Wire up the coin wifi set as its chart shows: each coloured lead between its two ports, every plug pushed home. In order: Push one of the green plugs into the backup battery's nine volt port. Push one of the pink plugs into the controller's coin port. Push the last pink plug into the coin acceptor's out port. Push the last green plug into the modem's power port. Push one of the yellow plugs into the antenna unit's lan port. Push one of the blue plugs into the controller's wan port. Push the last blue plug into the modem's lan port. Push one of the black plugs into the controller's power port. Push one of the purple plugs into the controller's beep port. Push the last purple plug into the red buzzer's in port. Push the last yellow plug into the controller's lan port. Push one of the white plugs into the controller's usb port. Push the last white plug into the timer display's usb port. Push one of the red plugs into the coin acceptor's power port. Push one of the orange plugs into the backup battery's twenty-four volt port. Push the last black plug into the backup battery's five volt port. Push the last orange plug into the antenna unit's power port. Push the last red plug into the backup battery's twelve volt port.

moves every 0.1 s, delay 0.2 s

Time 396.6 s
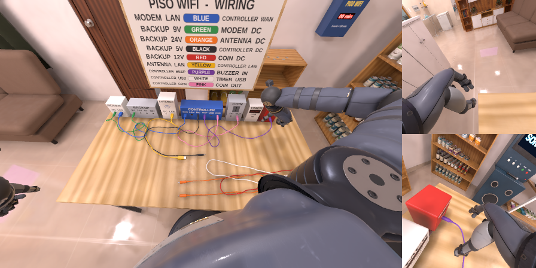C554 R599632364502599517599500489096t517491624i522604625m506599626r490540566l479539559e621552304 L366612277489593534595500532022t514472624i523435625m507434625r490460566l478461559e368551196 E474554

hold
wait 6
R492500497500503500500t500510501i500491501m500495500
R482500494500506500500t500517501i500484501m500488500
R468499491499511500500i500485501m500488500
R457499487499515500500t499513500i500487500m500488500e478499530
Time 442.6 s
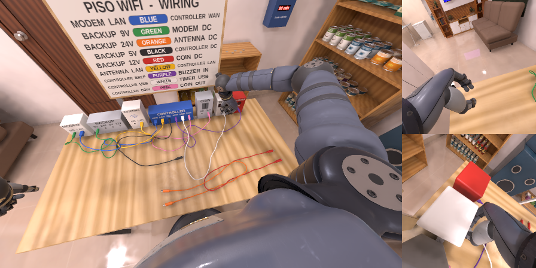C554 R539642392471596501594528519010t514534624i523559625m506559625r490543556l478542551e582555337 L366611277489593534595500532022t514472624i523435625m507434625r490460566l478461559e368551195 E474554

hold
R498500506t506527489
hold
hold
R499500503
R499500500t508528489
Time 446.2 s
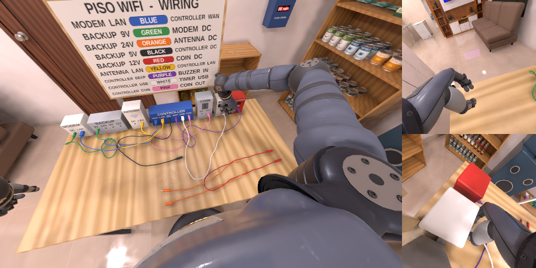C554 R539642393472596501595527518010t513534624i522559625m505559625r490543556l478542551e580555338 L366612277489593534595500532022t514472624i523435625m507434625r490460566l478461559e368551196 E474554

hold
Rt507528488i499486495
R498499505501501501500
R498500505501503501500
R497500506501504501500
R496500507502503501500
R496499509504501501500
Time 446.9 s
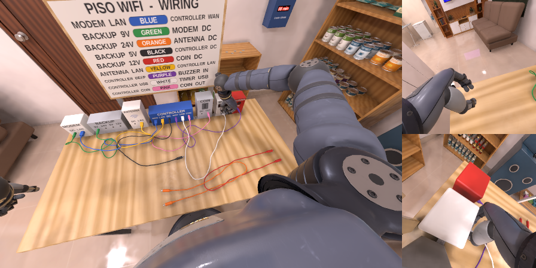C554 R539642393472596501595528515010t512534624i524558625m505559625r490543556l478542551e580555338 L366612277489593534595500532022t514472624i523435625m507434625r490460566l478461559e368551196 E474554

R496499510504501501500t509528488
R496499511504501501500
R495500511t507527488
R495500511504500501500
R496501511
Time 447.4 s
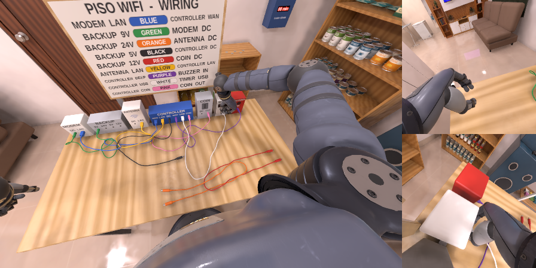C554 R538642394472596506595527514010t510534624i524558625m505560625r490543556l478542551e580555339 L366612277489593534595500532022t514472624i523435625m507434625r490460566l478461559e368551196 E474554

hold
R496500510502500501500
R496500511
hold
hold
R496500510502501502500
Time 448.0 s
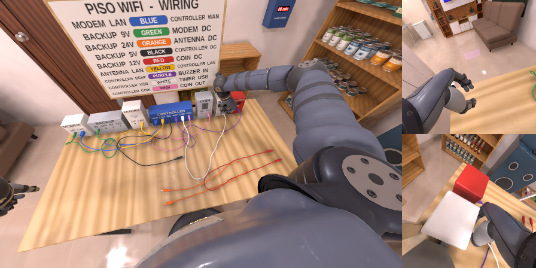C554 R538642395472596508595527513009t506534623i524558625m505560625r490543556l478542551e579555339 L366612277489593534595500532022t514472624i523435625m507434625r490460566l478461559e368551197 E474554

R495500511502503502500
R495500511502502501500
hold
hold
hold
R496501511
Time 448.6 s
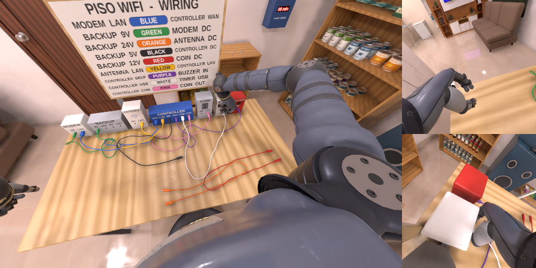C554 R538642395472596509596527510009t505535623i523557625m505560625r490543556l478542551e579555339 L366612277489593534595500532022t514472624i523435625m507434625r490460566l478460559e368551197 E474554

R495502511
R495503511
R495504511
hold
R495504511
hold
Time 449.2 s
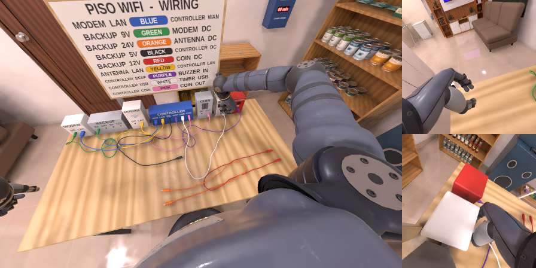C554 R538643396472596509596527510009t505534623i523557625m505560625r490543556l478542551e579556340 L366612278489593534595500532022t514472624i523435625m507434625r490460566l478461559e368551197 E474554

R495502511
R495501511
hold
R495500511
hold
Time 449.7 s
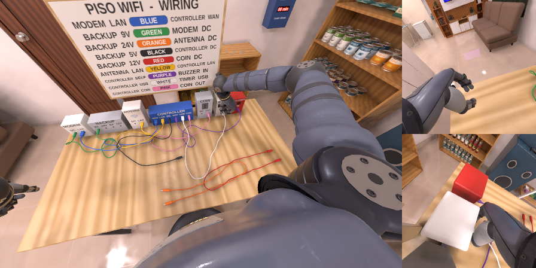C554 R538643395472596509596527510009t505534623i523557625m505560625r490543556l478542551e579556339 L366612278489593534595500532022t514472624i523435625m507434625r490460566l478461559e368551197 E474554

hold
hold
R495499511
R495498511
R495497511
R495496511
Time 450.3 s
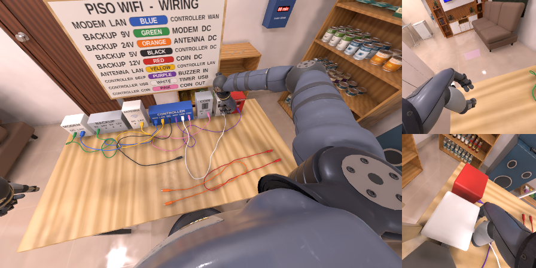C554 R538642395472596509596527510009t505534623i523557625m505560625r490543556l478542551e579556339 L366612277489593534595500532022t514472624i523435625m507434625r490460566l478461559e368551197 E474554

R496496511
R496495511
hold
R495496511
R495498511
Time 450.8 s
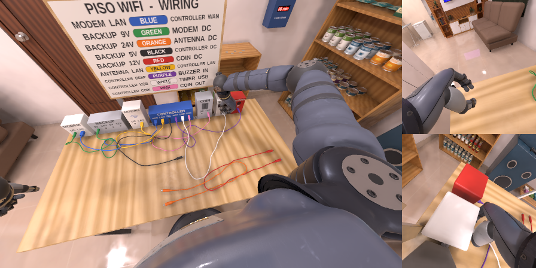C554 R538642395472596508596527510009t506535623i523558625m505560625r490543556l478542551e579555339 L366612277489593534595500532022t514472624i523435625m507434625r490460566l478461559e368551196 E474554

R495500511
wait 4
R494500511
R493500510
R492500510
R491499510
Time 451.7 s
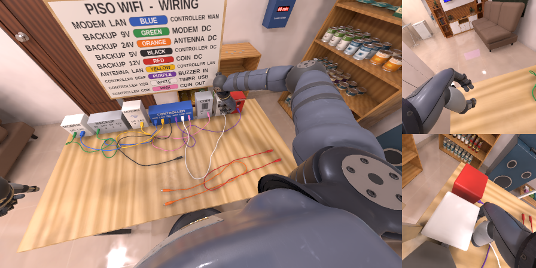C554 R538642395472596509596527510009t505535623i523558625m505560625r490543556l478542551e579556339 L366612277489593534595500532022t514472624i523435625m507434625r490460566l478461559e368551197 E474554

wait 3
R493499511
R494500511
hold
R494499511
hold
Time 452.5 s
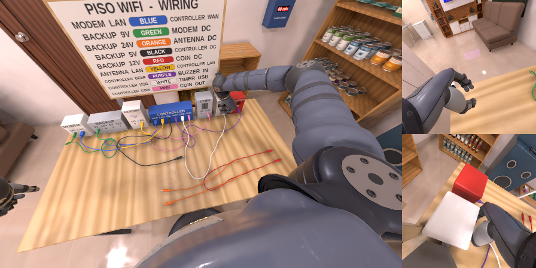C554 R538642395473596509596527510009t506535622i523558625m505560625r490543556l478542551e578556339 L366612278489593534595500532022t514472624i523435625m507434625r490460566l478461559e368551197 E474554

hold
R495500506t506514496i499493497m500493497
R496500502t501500500i500499500m500499500
R496500501t500498500i500501500m500501500
Rt500497500i500502500m500502500
R496499501501498496500t500497500i500503500m500504500
R496500500502497491500t500497500i500503500
